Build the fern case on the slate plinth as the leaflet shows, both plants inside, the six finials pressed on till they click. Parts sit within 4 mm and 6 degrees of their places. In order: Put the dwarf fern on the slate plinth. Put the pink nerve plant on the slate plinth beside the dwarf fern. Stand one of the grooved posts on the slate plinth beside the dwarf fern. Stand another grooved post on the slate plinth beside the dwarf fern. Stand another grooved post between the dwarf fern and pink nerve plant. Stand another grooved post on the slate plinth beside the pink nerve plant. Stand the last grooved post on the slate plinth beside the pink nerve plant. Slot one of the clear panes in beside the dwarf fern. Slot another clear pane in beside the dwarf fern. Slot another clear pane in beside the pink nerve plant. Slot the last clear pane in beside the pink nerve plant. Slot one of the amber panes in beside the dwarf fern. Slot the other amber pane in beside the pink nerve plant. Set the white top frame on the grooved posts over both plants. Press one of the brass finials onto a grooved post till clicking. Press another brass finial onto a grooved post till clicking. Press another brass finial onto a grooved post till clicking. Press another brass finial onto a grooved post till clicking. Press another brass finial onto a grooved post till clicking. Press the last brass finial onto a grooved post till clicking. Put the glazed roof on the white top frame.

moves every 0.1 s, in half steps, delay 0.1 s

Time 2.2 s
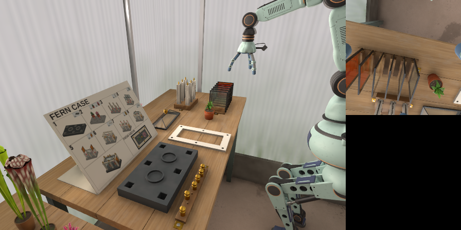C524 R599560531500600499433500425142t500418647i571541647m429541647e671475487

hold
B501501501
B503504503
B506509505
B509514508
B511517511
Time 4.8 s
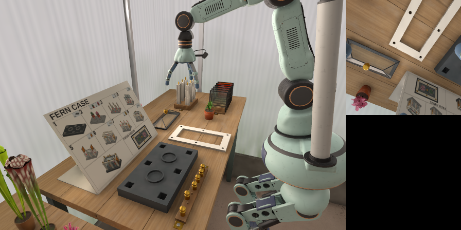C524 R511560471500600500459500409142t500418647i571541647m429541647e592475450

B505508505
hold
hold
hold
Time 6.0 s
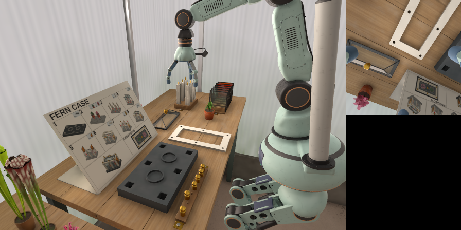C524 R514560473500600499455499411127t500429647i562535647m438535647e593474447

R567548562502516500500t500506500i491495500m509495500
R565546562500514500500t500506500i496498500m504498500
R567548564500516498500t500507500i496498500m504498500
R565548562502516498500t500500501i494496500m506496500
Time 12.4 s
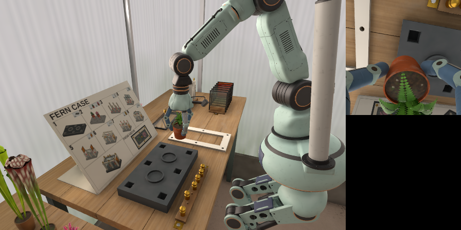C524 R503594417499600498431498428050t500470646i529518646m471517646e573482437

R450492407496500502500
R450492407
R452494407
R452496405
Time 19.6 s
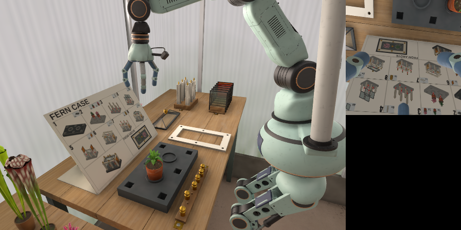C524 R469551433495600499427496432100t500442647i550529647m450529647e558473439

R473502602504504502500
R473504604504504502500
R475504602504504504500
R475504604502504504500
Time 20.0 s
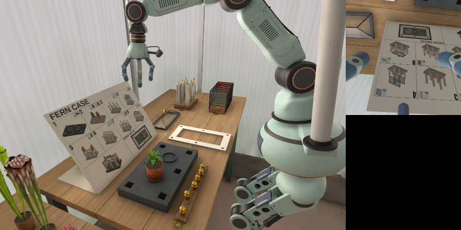C524 R462552455493600501425496434100t500442647i550529647m450529647e553478446

R473504604502506502500
R473506602504506502500
R473506604
R473506602502504502500
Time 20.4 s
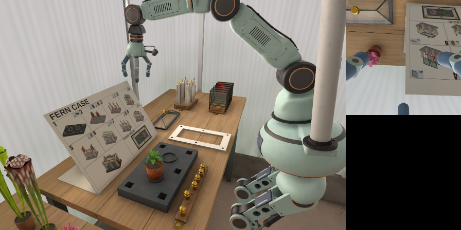C524 R456553478492600503423495437100t500442647i550529647m450529647e547486455

R473518604502504504500
R475532598502504504500
R478552586502504502500
R480570573504504502500
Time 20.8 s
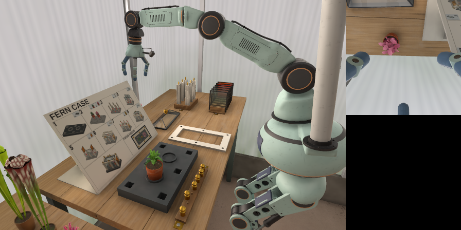C524 R450558500490599503421494439100t500442647i550529647m450529647e539502466

R483588553
R489596533
R496602518
R499598506
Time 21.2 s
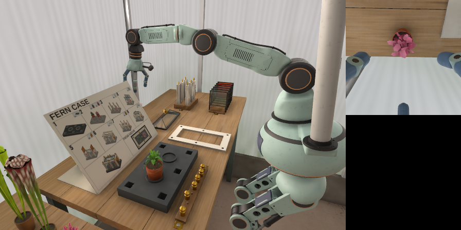C524 R447578510489599505420494440100t500442647i550529647m450529647e534517473

R500576500
R498552500
R500526500
hold
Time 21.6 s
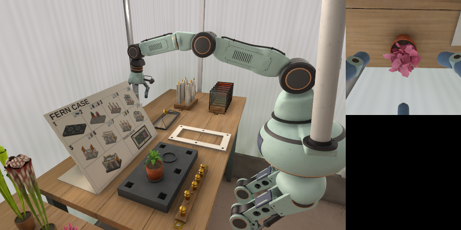C524 R447593510489599505420494440100t500442647i550529647m450529647e534520474

hold
R500516500
R500534500500502502500
R502552498
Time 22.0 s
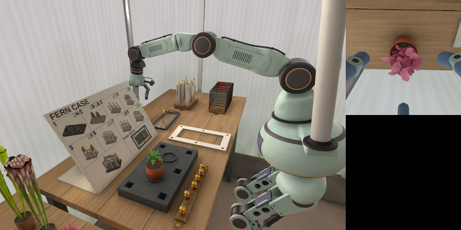C524 R447596510489599505420494440100t500442647i550529647m450529647e534520474

R502560498
R500562500
R498558500
R500552500
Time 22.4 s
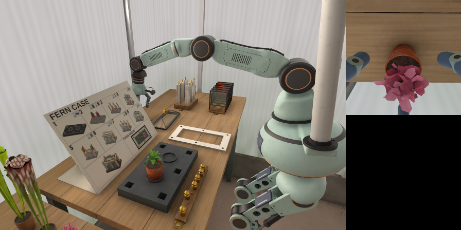C524 R448609510488599505420493441100t500442647i550529647m450529647e533523474

R500538500
R500522500
R500506500
hold
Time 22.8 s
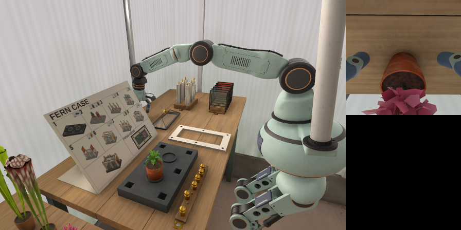C524 R448616510488599505420493441100t500442647i550529647m450529647e532528475

Rt500508500i495497500m505497500
Rt500514500i489494500m510494500
Rt500512500m510494500
Ri490494500m510494500
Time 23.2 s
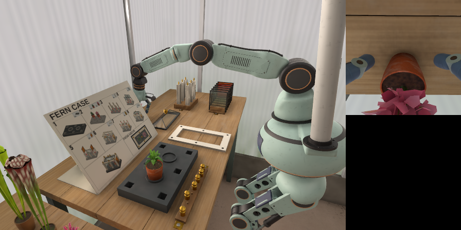C524 R448616510488599505420493441084t500452647i544525647m456526647e532528475

Rt500511500i490494500m510494500
Rt500512500i490494500m510494500
Rt500512500i490494500m510494500
Rt500504499i494497499m506497499
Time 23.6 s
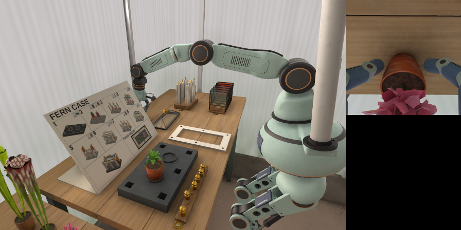C524 R448616510488599505420493441058t500464647i532519647m467519647e532528475

Rt500503500i497498500m504498500
Rt500504499i498498499m504498499
Rt500508498i493496498m508495498
Rt500509497i490495497m510493496
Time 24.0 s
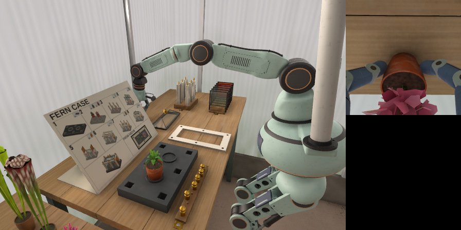C524 R448616510488599505420493441051t500467647i529517646m471517647e532528475

R500498500
R500488500
R500476500m509494497
R500470500
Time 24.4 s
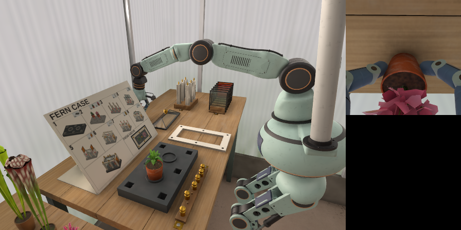C524 R448613510488599505420493441049t500468646i528517646m471517646e532527474

R500470500
R500482500
hold
hold
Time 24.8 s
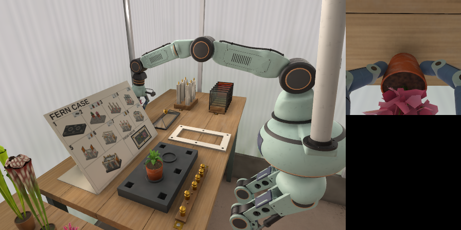C524 R448609510488599505420493441049t500468646i528517646m471517646e533524474

R502480498
R511462493
R534452477
R560456457
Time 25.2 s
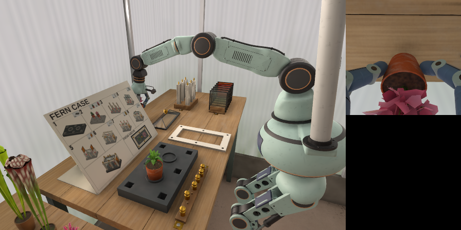C524 R449604509488599505420493441049t500468646i528517646m471517646e533520474

R577468442
R582482433498500498500
R581490427
R577492424
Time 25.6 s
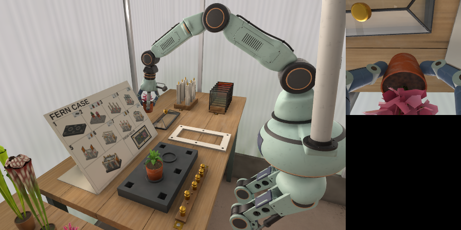C524 R466598496488599505420493441049t500468646i528517646m471517646e543495467

R573492418
R568492416498498498500
R560492411
R552492408
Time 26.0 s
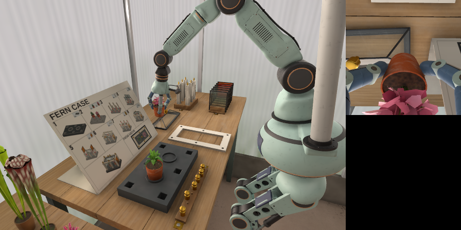C524 R482596479488599505420493440049t500468646i528517646m471517646e553480459

R547492404
R541492399498500498500
R533492400
R525490396
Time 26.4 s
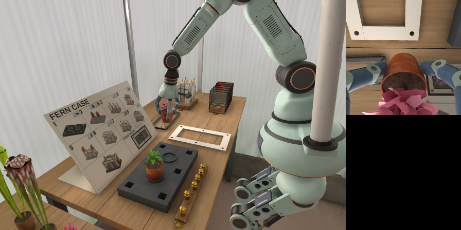C524 R492595457488599504420493440049t500468646i528517646m471517646e560472450

R517490393
R511492395498500498500
R503492394i491494497m509493497
R497492393
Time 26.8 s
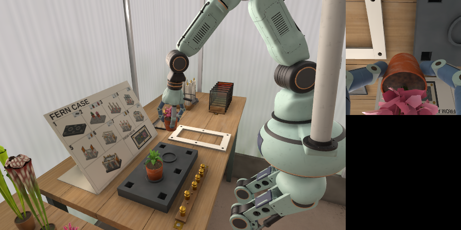C524 R496593434489599504420494440049t500468646i528517646m471517646e564469441

R493492393
R489500397
R487526417
R489552443
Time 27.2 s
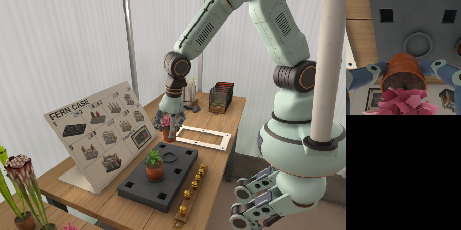C524 R495593411490599505420494440049t500468646i528516646m471517646e562470432

R494554473
R499544492
R500522500
hold
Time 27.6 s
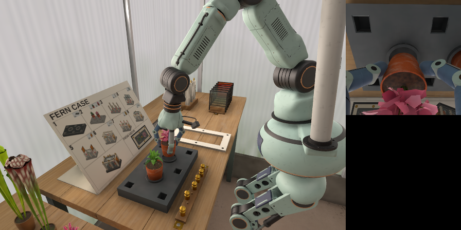C524 R494603406490599504420494440049t500468646i528516646m471517646e555477427

hold
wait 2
R502508500
R502516500
R500520500500500498500
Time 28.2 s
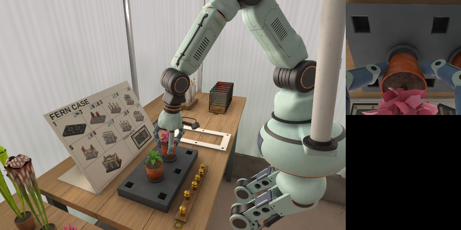C524 R494604406490599504420494440049t500468646i528516646m471517646e554477427

R500520500t500506498i494495498m507495498
Rt500502499i498498499m502498499
R500502500t500499500i501501500m499501500
Rt500497500i503502500m497502500
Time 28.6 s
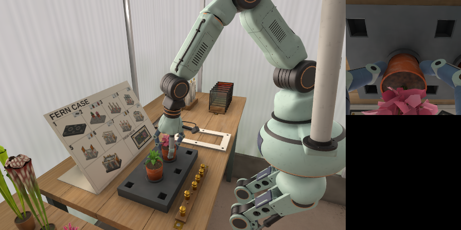C524 R494607406490599504420495440050t500467646i529516646m471517646e552479426

Rt500495500i504503500m496503500
Rt500482500i514508500m486508500
Rt500477500i519511500m481511500
Rt500482500
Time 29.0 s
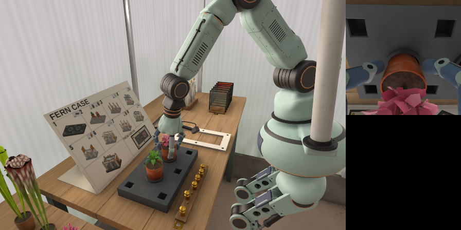C524 R494608406490599504420495440064t500460647i534520646m466520647e552479426

hold
hold
hold
hold
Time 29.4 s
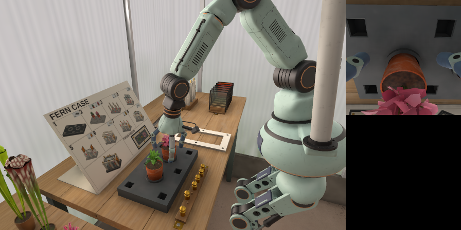C524 R494608406490599504420495440100t500442647i550529646m450529646e552479426

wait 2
R500480500
R500456500
R500424500
R500404502
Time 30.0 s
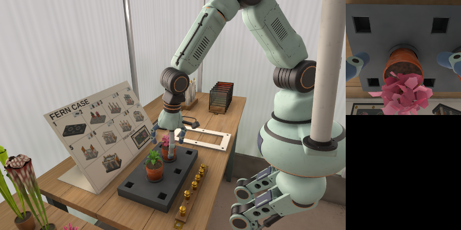C524 R494601406490599504420495440100t500442647i550529646m450529646e554477427

R501392508
R503392516500504500500
R507402535500508500500
R511412557500512498500t500508500i494497500m505497500
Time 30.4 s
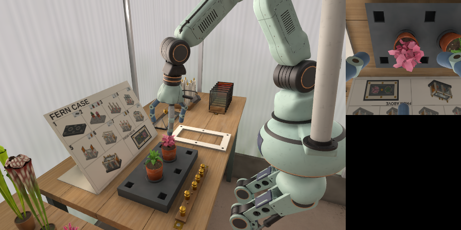C524 R494578409490599504419494442100t500442647i550529646m450529646e566467431

R515432580498518498500t500514500i489494500m511494500
R518458594498522498500t500512500i489494500m511494500
R519480604498522498500t500509500i489494500m510494500
R521494608498522498500t500511500i490494500m510494500
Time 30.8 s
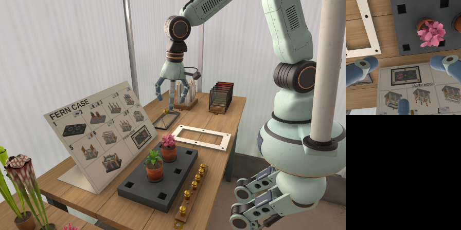C524 R498565427491600503412494454077t500455647i540523646m460524646e577461439

R523500608498524498500t500511500i490494500m510494500
R523502610498524498500t500512500i490494500m510494500
R523504608498524498500t500506500i491495500m509494500
R521504608500524498500t500506500i496498500m504497500
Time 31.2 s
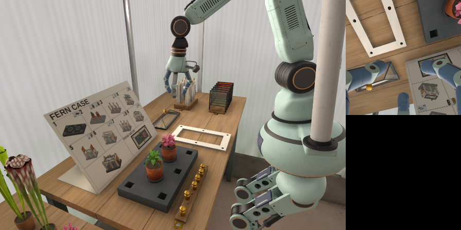C524 R502565451493600502405494470050t500468647i529517646m471517647e582460445

R521504608500524498500t500501500i499500500m501499500
R521504606498524498500t500505499i496498499m504498499
R523504608500524498500t500501500i500499500m501500500
R523504610500524498500t500504499i496497499m505498499
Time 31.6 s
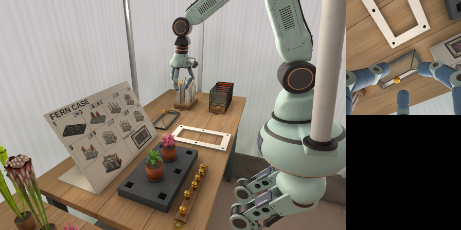C524 R506565475495600501401495489041t500472646i525514646m475514646e582460450

R521504608500524498500t500499500i500500501m500500501
R521504608500524498500
R523504608500524498500
R523504608500524498500
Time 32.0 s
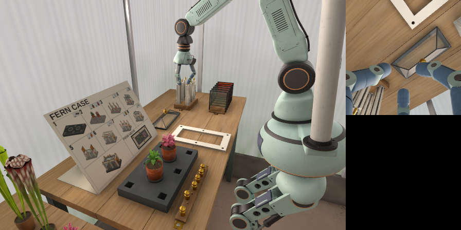C524 R511566499496600501400496507040t500472646i524514647m476514647e579463457

R523502610500524498500
R523504610500524498500
R521504608500522498500
R521506606500524498500
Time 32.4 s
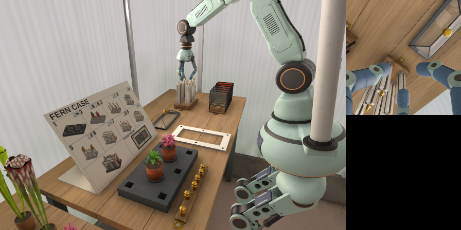C524 R516567523498600500403498525040t500472646i524514647m476514647e576467468

R521518602500522498500
R518532590500520498500
R511542557500512498500
R504542522
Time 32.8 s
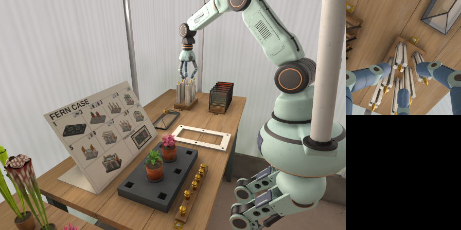C524 R519572544500600499408500540040t500472646i524514647m476514647e572476481

R502526504502502500500
hold
hold
R500500500
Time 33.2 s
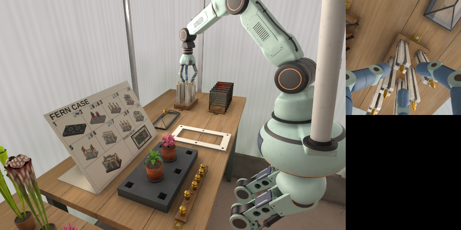C524 R520577545500600500409500541040t500472646i524514647m476514647e570479484

R500502500
R500512500
R500522500
R500534500
R500540500
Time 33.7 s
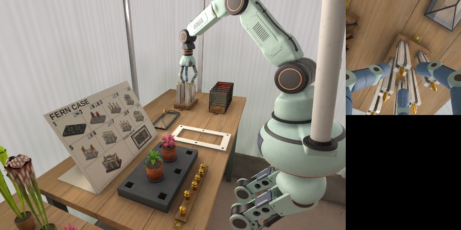C524 R520579545500600500409500541040t500472646i524514647m476514647e570480485

R500536500
R502528500
R500514500
hold
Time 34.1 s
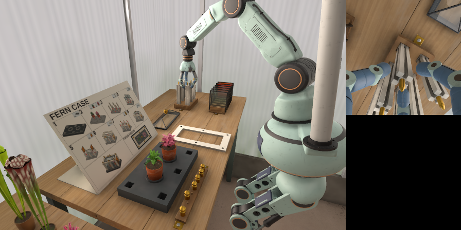C524 R520587545500600500409500541040t500472646i524514647m476514647e568482486

hold
Rt500505500i495497499m505497499
Rt500510500
Rt500504501i495497500m505497500
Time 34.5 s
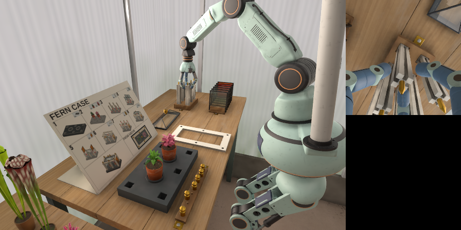C524 R520587545500600500409500541036t500474646i522513647m478513647e568482487

Rt500505500i496498500m504497500
Rt500503500i496498500m504498500
Rt500503499i498499499m503499499
Rt500506498i494496497m506496497
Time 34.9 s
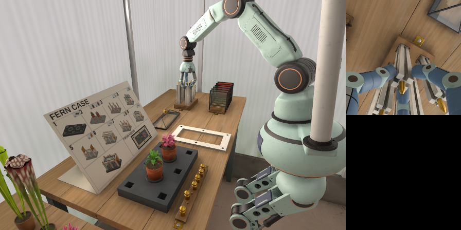C524 R520587545500600500409500541025t500481647i518511647m482510647e568482487

Ri493496497m507496497
R500498500
R500482500
R500466500
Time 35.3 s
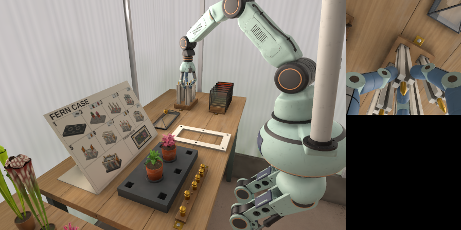C524 R520587545500600500409500541022t500483646i517509646m483509646e568482487

R500460500i493497497
R500464500500500498500
R502478500
R500492500
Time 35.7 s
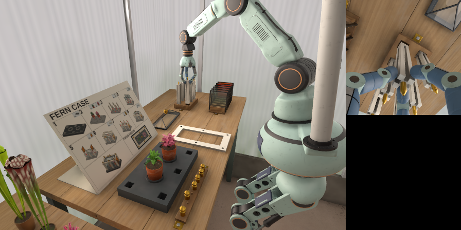C524 R520579545500600500409500541022t500483646i517509646m483509646e570480485

hold
hold
R498482498
R495462488i493498497m507498497
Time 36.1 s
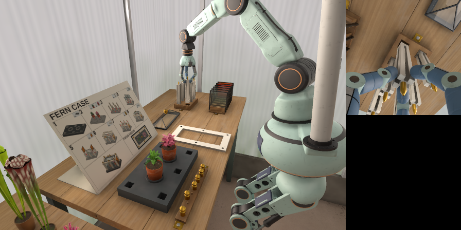C524 R520578545501600500409501541022t500483646i517509646m483509646e570479484

R486456459
R476464428
R468476407
R464492401
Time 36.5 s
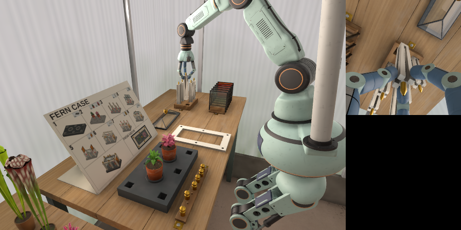C524 R516570534500600500409500541021t500483646i517510646m483509646e572474478

R465498399
R464498401
R463498396500500502500
R463498398
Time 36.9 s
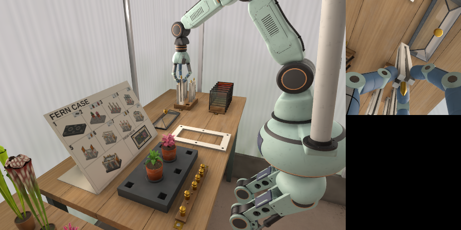C524 R509569511501600501409500541021t500483646i517510646m483509646e572469467

R465498399
R464500401
R464500401
R465498397
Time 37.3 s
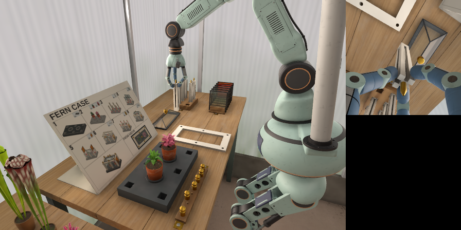C524 R501569489500600501409500541021t500483646i517510646m483509646e572466458

R463496396
R463498398
R463500398
R463498396
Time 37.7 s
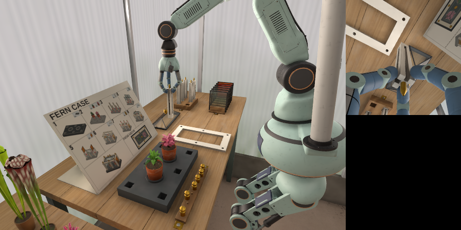C524 R493568466500600501409500541021t500483646i517510646m483509646e570466451

R465498399i492499497m508498497
R465498397
R465500399
R464498401498500502500
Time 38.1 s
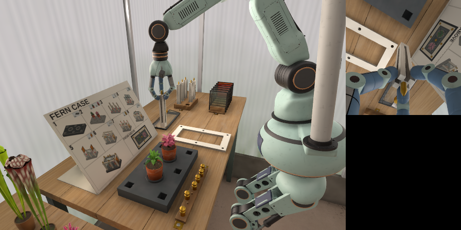C524 R486568444500600501409500541021t500483646i517510646m483509646e565468445

R465498397i493498498m508499497
R465498399
R465498399t500502499
R463500396i492498497
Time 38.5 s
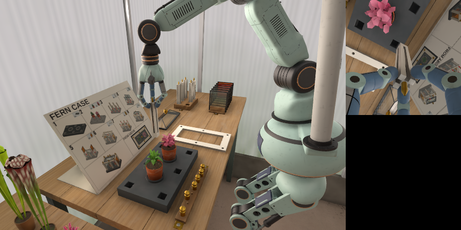C524 R478567421500600501409500541022t500483646i517510646m483510646e559472437

R464500401
R465498399
R463498396500500502500
R463500398
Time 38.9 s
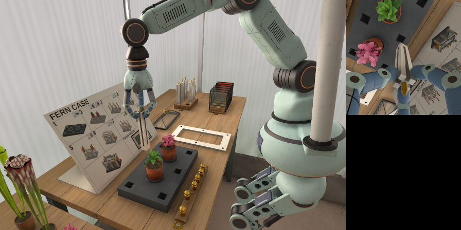C524 R471567398500600501409499541022t500483646i517510646m483510646e551480426

R465500399
R466506401
R473532421
R481558446
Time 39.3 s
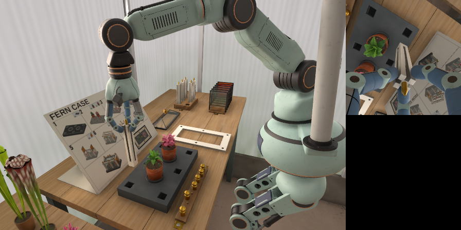C524 R464568376500600502409499541022t500483646i517510646m483510646e543493413

R490556475
R497542494
R500522500
hold
